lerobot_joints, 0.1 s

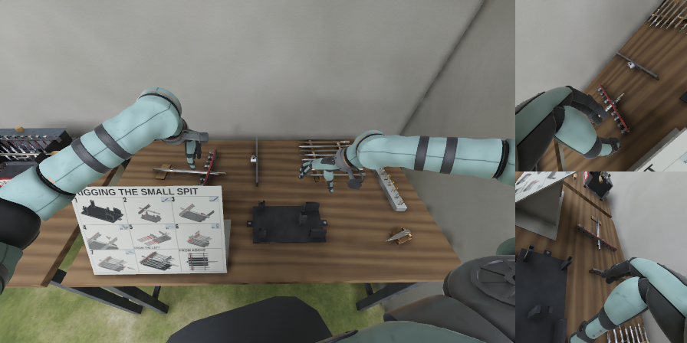R joints 45 85 -64 114 90 -37 11, 423 -301 221, -1 1 -100, 77 64 0, 81, tips 13 -10 103, 18 89 104, 3 90 105. L joints 67 31 -50 93 85 -107 84, 514 38 315, -15 4 -99, -96 24 16, 31, tips 12 -17 104, 18 -61 105, 4 -62 105. Torso joints 386. Base. Camera 80 -24 716, 65 -17 -74, -26 -97 0
{"right_j1.pos": 44.5, "right_j2.pos": 85.2, "right_j3.pos": -63.7, "right_j4.pos": 114.1, "right_j5.pos": 90.1, "right_j6.pos": -37.3, "right_j7.pos": 11.2, "right_grip.pos": 100, "right_thumb_x.pos": 12.6, "right_thumb_y.pos": -10.3, "right_thumb_z.pos": 103.3, "right_index_x.pos": 17.8, "right_index_y.pos": 89.0, "right_index_z.pos": 104.3, "right_middle_x.pos": 3.4, "right_middle_y.pos": 89.6, "right_middle_z.pos": 105.3, "left_j1.pos": 67.1, "left_j2.pos": 31.2, "left_j3.pos": -50.5, "left_j4.pos": 93.0, "left_j5.pos": 84.5, "left_j6.pos": -106.9, "left_j7.pos": 83.8, "left_grip.pos": 39, "left_thumb_x.pos": 12.5, "left_thumb_y.pos": -17.5, "left_thumb_z.pos": 104.1, "left_index_x.pos": 17.7, "left_index_y.pos": -61.1, "left_index_z.pos": 105.0, "left_middle_x.pos": 3.6, "left_middle_y.pos": -61.5, "left_middle_z.pos": 105.1, "t1.pos": 385.7, "forward.pos": 0.0, "left.pos": 0.0, "turn_left.pos": 0.0}

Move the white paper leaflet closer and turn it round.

{"right_j1.pos": 44.0, "right_j2.pos": 86.1, "right_j3.pos": -63.6, "right_j4.pos": 115.0, "right_j5.pos": 89.6, "right_j6.pos": -36.6, "right_j7.pos": 11.3, "right_grip.pos": 100, "right_thumb_x.pos": 12.6, "right_thumb_y.pos": -10.3, "right_thumb_z.pos": 103.3, "right_index_x.pos": 17.8, "right_index_y.pos": 89.0, "right_index_z.pos": 104.3, "right_middle_x.pos": 3.4, "right_middle_y.pos": 89.6, "right_middle_z.pos": 105.3, "left_j1.pos": 67.3, "left_j2.pos": 31.4, "left_j3.pos": -50.7, "left_j4.pos": 94.2, "left_j5.pos": 84.8, "left_j6.pos": -107.6, "left_j7.pos": 85.1, "left_grip.pos": 39, "left_thumb_x.pos": 12.3, "left_thumb_y.pos": -17.2, "left_thumb_z.pos": 104.1, "left_index_x.pos": 17.7, "left_index_y.pos": -61.5, "left_index_z.pos": 104.8, "left_middle_x.pos": 3.6, "left_middle_y.pos": -61.7, "left_middle_z.pos": 104.9, "t1.pos": 385.7, "forward.pos": 24.4, "left.pos": 14.2, "turn_left.pos": 5.7}
